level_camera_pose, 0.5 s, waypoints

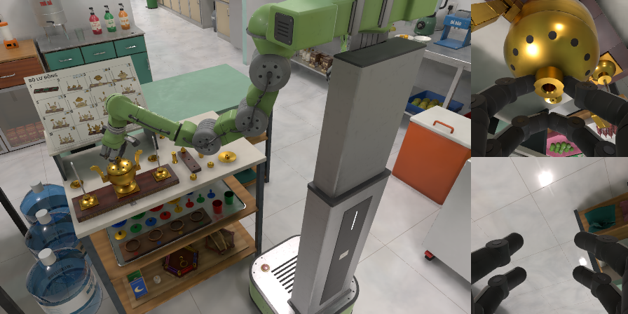R 487 667 1460, -3 97 24, -99 0 -13, 45, tips 18 -31 147, 18 31 147, -18 30 147, -18 -31 147. L -486 713 945, -37 92 14, -24 4 -97, 19, tips 18 17 145, 18 -18 146, -18 -5 141, -18 4 141. Base. Camera 901, -2 61 79, 100 3 0
R622667615497597524401500487045t500500500i500500500m500500500r500500500 L379678486463592514476504403019t500500500i500500500m500500500r500500500 B500500500

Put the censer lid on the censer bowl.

R622667615497597525401500487046 L379679486462592513476503403000t500496499i500507498m500504499r500496499 B500501500
